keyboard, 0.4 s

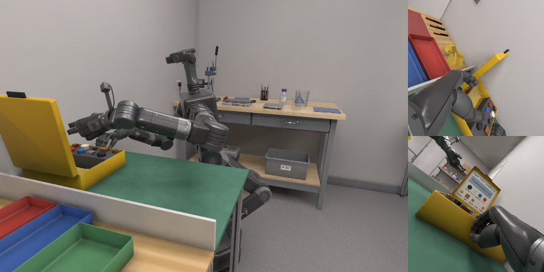R -520 474 1281, -25 66 -71, -22 -75 -63, 5, tips 15 36 125, 21 57 125, 4 56 125, -13 58 121, -28 60 109. L -424 226 897, -50 18 85, 79 -30 53, 69, tips 15 -5 124, 23 -88 126, 6 -89 125, -10 -40 66, -22 -39 59. Base. Camera 1307, 1 29 96, 100 -2 0

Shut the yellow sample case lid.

R> a1 s4 z7 L> a7 r4 s25 i2 q2 l1
